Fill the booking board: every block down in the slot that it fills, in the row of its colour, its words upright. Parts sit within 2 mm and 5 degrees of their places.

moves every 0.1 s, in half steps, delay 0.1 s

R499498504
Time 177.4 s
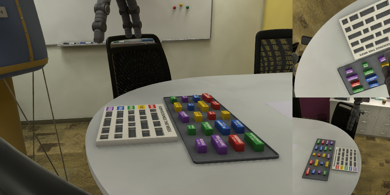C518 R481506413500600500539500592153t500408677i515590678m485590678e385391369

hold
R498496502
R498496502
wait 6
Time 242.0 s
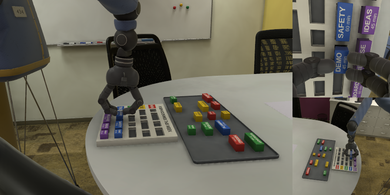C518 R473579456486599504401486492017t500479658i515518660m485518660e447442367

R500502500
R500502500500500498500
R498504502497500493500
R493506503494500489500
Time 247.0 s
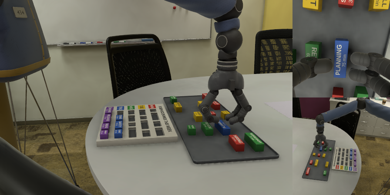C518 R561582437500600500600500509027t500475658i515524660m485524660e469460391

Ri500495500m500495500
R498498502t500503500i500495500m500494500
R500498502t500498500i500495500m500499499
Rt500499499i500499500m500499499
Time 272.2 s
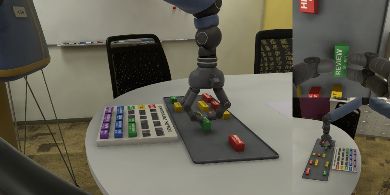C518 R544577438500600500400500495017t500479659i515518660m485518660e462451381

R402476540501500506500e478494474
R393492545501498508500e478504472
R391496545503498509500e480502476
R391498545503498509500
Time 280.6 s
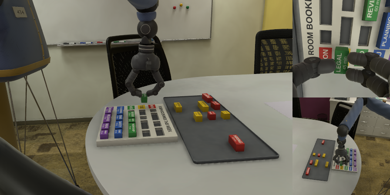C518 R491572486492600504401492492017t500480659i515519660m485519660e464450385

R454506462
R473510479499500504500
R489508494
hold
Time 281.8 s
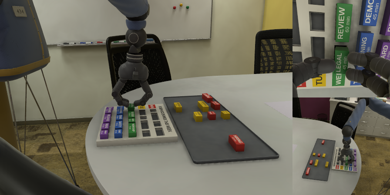C518 R483579478488599504401489493017t500480659i515519660m485519660e461454381

R500502500
R498504502497500493500
R495504503494500487500
R493506505494500485500
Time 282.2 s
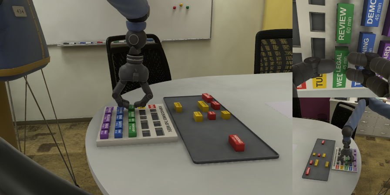C518 R483580478490599503401490493017t500480659i515519660m485519660e462455381

R493504505494500487500
R495502503495500491500
R498498502
hold
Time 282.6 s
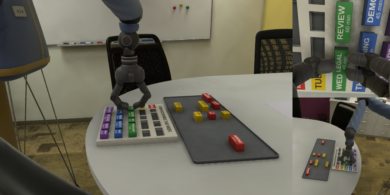C518 R482581479499600499400499493017t500480659i515519660m485519660e463455383

hold
R498498502t500502499i500499500m500498499
Rt500501500m500499500
Rt500499500i500501500m500501500
Rt500498500i500503500m500502500
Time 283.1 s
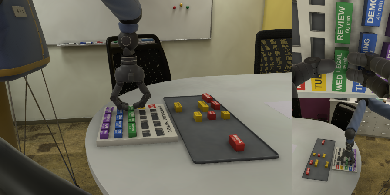C518 R482582479499600499400499493017t500480659i515519660m485519660e463455383

R500486502
R504474501t500496500i500503500m500504500
R531468495i500503500m500504500e494478497
R561470486500502500500t500497500e493478495
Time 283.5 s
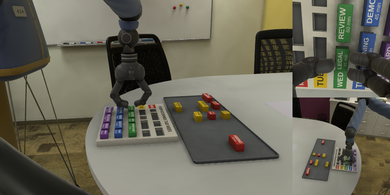C518 R483578478499600499400499493023t500476659i515522660m485522660e463454382

R584480482e496488497
R597492478500502500500e502498502
R601498476500502498500e507502509
R605498477500504498500e510502514
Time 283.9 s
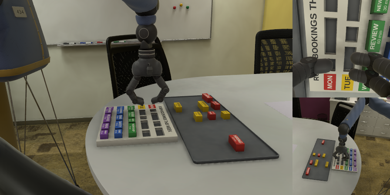C518 R504576473499600500400499495027t500474659i515524660m485524660e463450383

R603496479
R603496479
R601498478499504496500
R601498478
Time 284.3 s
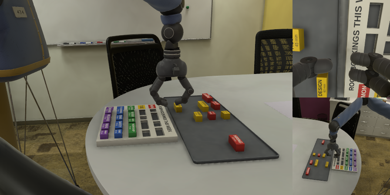C518 R524575469498600500400498496027t500474659i515524660m485524660e465450387

R595500479e523504534
R584502482500502498500e521506532
R557508489e518512527
R527514494
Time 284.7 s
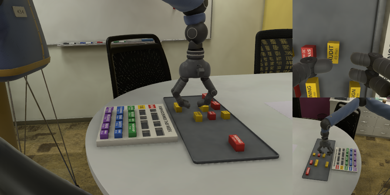C518 R544577464499600500400499498027t500474659i515524660m485524660e471451395

R508510499
hold
hold
hold
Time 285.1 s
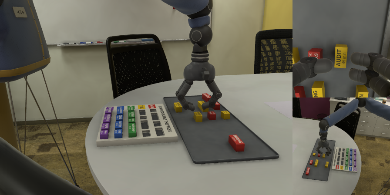C518 R545578463500600500400500498027t500474659i515524660m485524660e471452395

R498510502
R498522502500502500500
R498524502
R500516500t500506500i500496500m500496500
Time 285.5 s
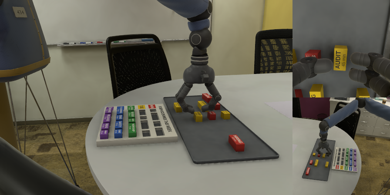C518 R545582463499600500400499499027t500474659i515524660m485524660e472455396

R500508502i500495500m500495500
R498504502t500506500m500495500
Ri500495500m500495500
Rt500498500i500500501m500499500
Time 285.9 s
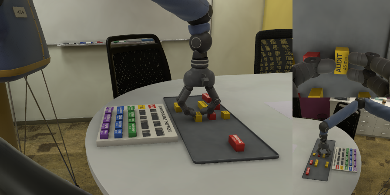C518 R545584463500600500400500499017t500480659i515519660m485519661e472456396

R498500502t500500499i500499500m500499499
Rt500501498i500499499m500498499
Rm500498499
Rt500503499i500497499m500497499
R498496502
R498486502
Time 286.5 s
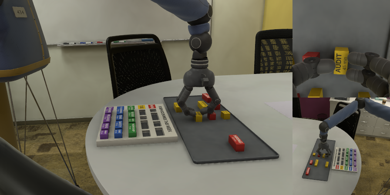C518 R545584463500600500400500499017t500479658i515519660m485519660e472456396

R496472499
R487452492
R471440481500498502500i500498499
R445448464501498504500e466470452
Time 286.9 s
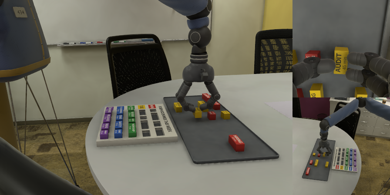C518 R542576461499600500400499499017t500479659i515518660m485518660e469451392

R425472449501498504500
R415488439501498506500
R413496439503496509500
R415498439503496509500
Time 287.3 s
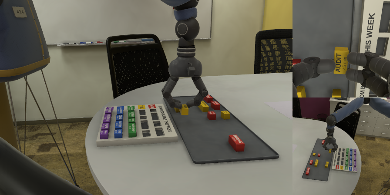C518 R526572450496600502400496497017t500479659i515518660m485518660e457449377

R415498441503498509500e442504433
R413496441501498508500e442502437
R415496441501496506500e437502439
R420498444501496506500e439508443
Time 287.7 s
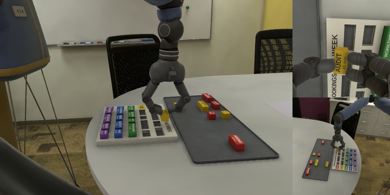C518 R510572439492600503400492495017t500479659i515518660m485518660e448449366

R429500450501498506500e444508450
R451506467e465508470
R472512483
R489508494500500502500
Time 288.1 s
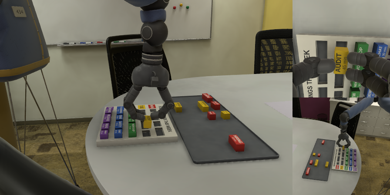C518 R497574429489599504401490493017t500479659i515518660m485518660e435450355

R496500499
R498496502500500502500
hold
hold
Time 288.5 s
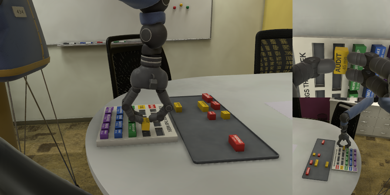C518 R496574429488599504401488493017t500479659i515518660m485518660e435450355

R502508502
R504516503
R501518504
R499512504500500498500
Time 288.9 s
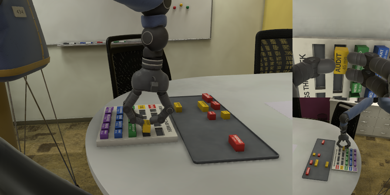C518 R497577429488599504401488493017t500479659i515518660m485518660e436452356

R498508502
R498506502
R500504500
R502502500
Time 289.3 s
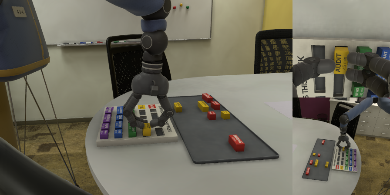C518 R497580429489599504401489493017t500479659i515518660m485518660e436453356

R500502502499498494500
R495504503496498487500
R491504503492500485500
R493504503492500487500
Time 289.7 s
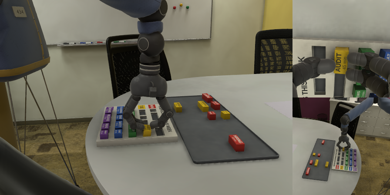C518 R497581429495600501400495493017t500479659i515518660m485518660e435454354

R495500505495500491500
R497498504
hold
hold
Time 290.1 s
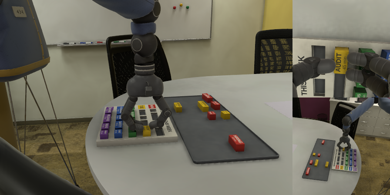C518 R497581429499600499400499493017t500479659i515518660m485518660e434454354

R498498502m500498500
Rt500501500i500499500m500499500
Rt500499500i500501500m500501500
Rt500497500i500502500m500502500
R500486502i500503500m500503500
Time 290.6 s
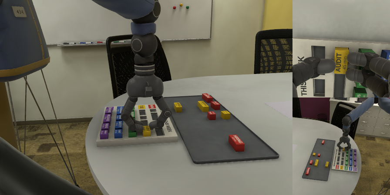C518 R497581429499600499400499493017t500479659i515519660m485518660e434454354

R503474507t500497500i500504500m500504500
R520466526t500497500i500504500m500504500e518482515
R541468547t500498500e544480538
R561478569e567486558
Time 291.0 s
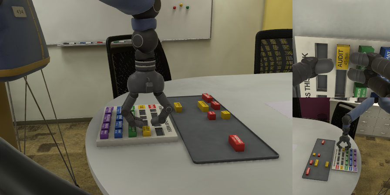C518 R500577432500600500400500493026t500475659i515523660m485523660e439450358

R568492578500500500500e574496567
R570498581
R568498578
R570496579
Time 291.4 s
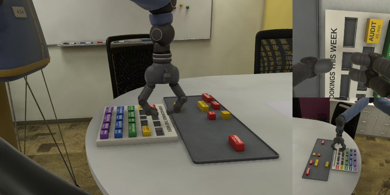C518 R513575446499600500400499493027t500475659i515524660m485524660e451449369

R570496579
R570498579e561502581
R570498579
R572496581
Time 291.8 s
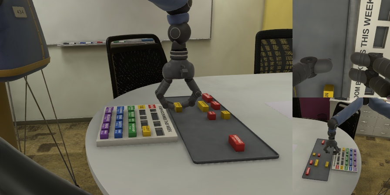C518 R528576462499600500400499493027t500475659i515524660m485524660e464450386

R572496581500498498500
R570496579
R568498578
R563502571
